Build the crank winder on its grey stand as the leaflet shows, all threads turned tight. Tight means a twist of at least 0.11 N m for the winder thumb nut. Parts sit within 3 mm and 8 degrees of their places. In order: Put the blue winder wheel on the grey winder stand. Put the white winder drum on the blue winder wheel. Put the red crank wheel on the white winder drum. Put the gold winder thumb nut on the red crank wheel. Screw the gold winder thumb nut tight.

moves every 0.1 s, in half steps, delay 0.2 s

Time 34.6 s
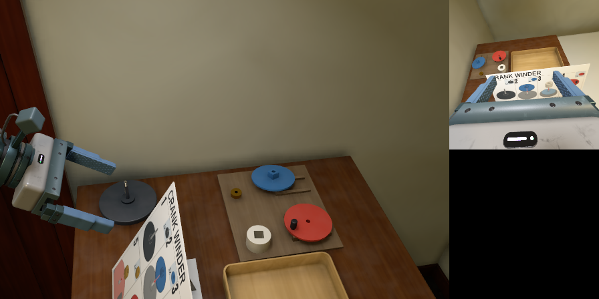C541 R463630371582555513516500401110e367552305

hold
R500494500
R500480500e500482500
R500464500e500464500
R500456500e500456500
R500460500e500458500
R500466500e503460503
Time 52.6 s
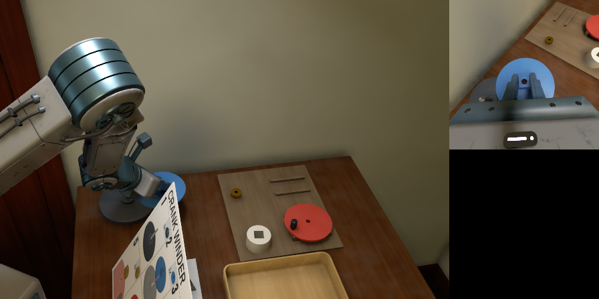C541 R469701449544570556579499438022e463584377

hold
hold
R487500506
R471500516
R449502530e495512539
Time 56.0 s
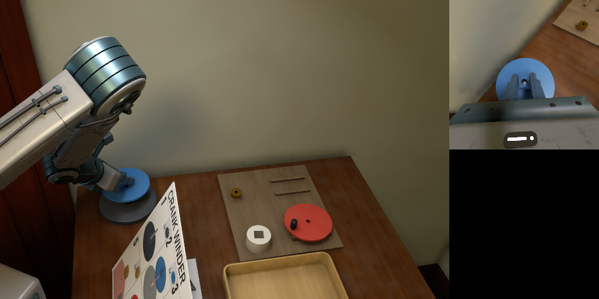C541 R447709462544570555579499439022e459595399

hold
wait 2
R500500500
R500502500
R500504500
R499506499
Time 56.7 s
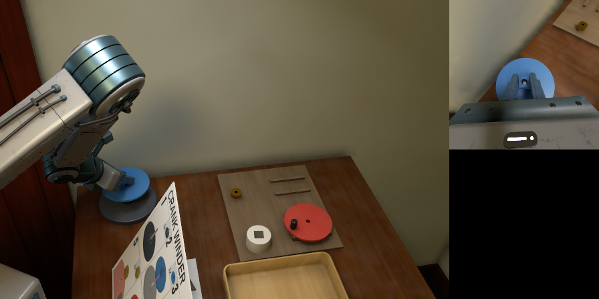C541 R447709462544570555579499439022e459595399

R499506499
R500506500
R500506500
hold
R500504500
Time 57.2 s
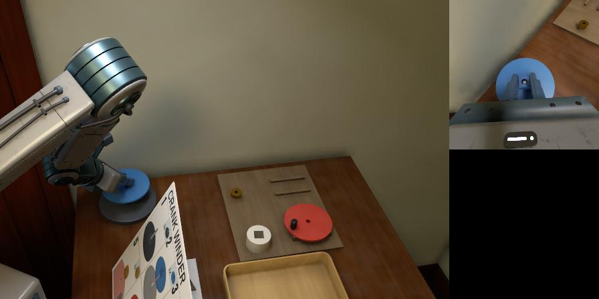C541 R447711462544570555579499439022e460597400

R500506500
R500506500
R500504500
R500504500
R500506500
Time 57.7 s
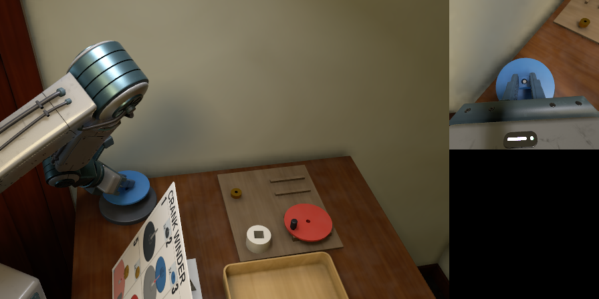C541 R447712462544570555579499439022e460598400

R500506500
R500504500
R500504500
R500504500
R500506500
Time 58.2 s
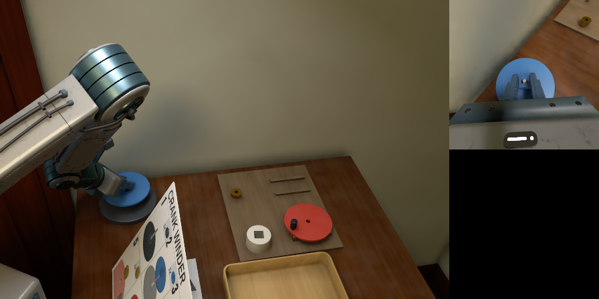C541 R447713462544570556579499439022e461599401

R500506500
R500504500
R500504500
R500504500
R500504500
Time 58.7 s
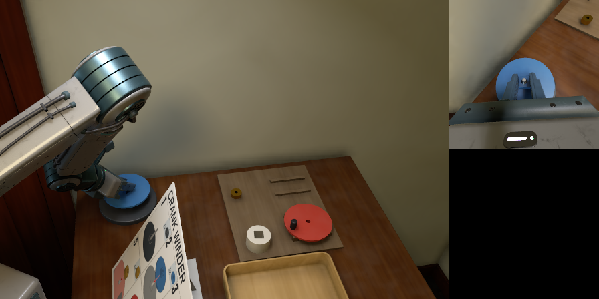C541 R447715462544570555579499439022e461601401

R499504499
R499506499
R500506500
R500506500
R500504500
